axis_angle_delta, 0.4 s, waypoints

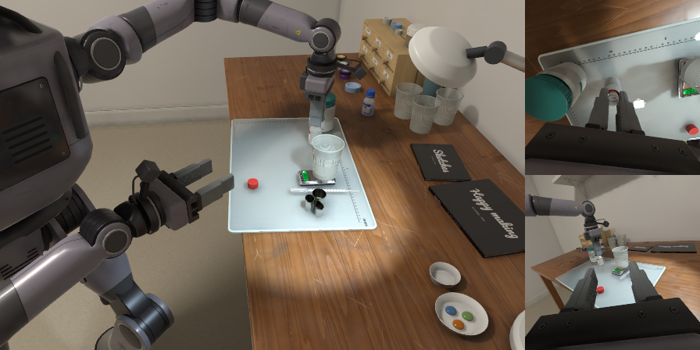R 349 257 149, 14 99 1, 99 -14 -1, 52. L 311 651 75, -1 1 -100, 32 -95 -1, 17. Camera 791 -168 606, -50 63 -60, 78 62 0

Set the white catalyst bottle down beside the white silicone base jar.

right position: 0.0 0.0 0.0
left position: 0.0 0.0 -0.1; rotation: -0.91 0.42 0.00 0.5; gripper: 3.0
